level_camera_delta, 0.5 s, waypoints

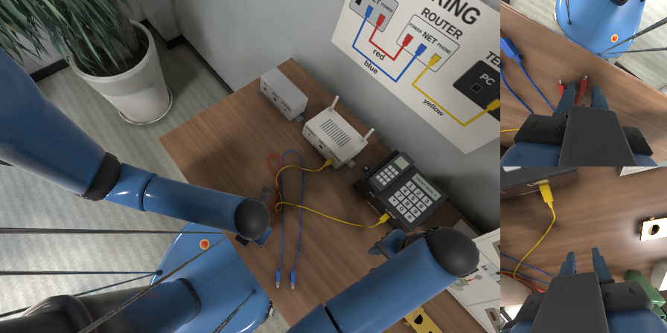R 320 651 25, 0 100 0, 60 0 -80, 33. L 2 729 92, 0 100 0, -81 0 58, 33. Base. Camera 754, 0 93 38, 100 0 0

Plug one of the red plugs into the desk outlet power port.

L500510500500500499467 B500500500
